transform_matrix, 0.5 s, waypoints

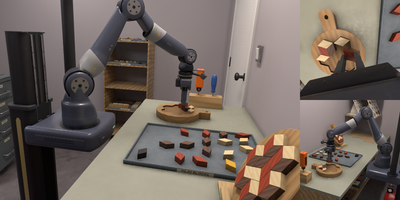R 475 264 94, -1 0 -100, 14 -99 0, 28. Base. Camera 513 -855 404, -17 95 -27, 98 19 4
matrix: 0.991 0.137 -0.006 0.475 0.137 -0.991 -0.002 0.264 -0.006 0.001 -1.000 0.094; gripper: 0.028
base: 0.000 0.000 0.000

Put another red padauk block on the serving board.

matrix: 1.000 0.026 -0.001 0.487 0.026 -1.000 0.009 0.299 0.000 -0.009 -1.000 0.087; gripper: 0.000
